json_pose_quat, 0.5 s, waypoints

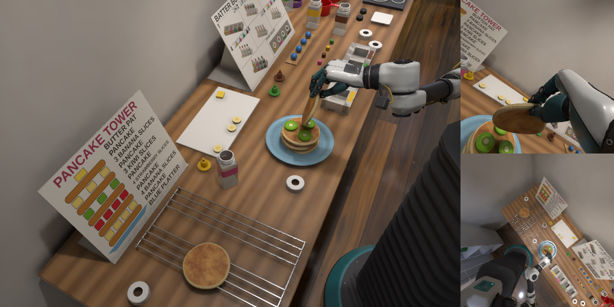R 352 -366 1073, 49 -29 -82, 71 -41 57, 0, tips 14 36 126, 24 49 125, 7 51 127, -10 40 64, -21 39 58. Base. Camera 658 367 1760, -5 -63 -77, -99 13 -4
{"arm": {"position": [0.352, -0.366, 1.073], "rotation": [0.259, 0.828, 0.475, 0.149], "gripper": 0.000, "thumb": [0.014, 0.036, 0.126], "index": [0.024, 0.049, 0.125], "middle": [0.007, 0.051, 0.127], "ring": [-0.010, 0.040, 0.064], "little": [-0.021, 0.039, 0.058]}, "base": [0.000, 0.000, 0.000]}

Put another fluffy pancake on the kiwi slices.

{"arm": {"position": [0.405, -0.394, 1.059], "thumb": [0.015, 0.044, 0.124], "middle": [0.006, 0.046, 0.125], "little": [-0.021, 0.039, 0.059]}}
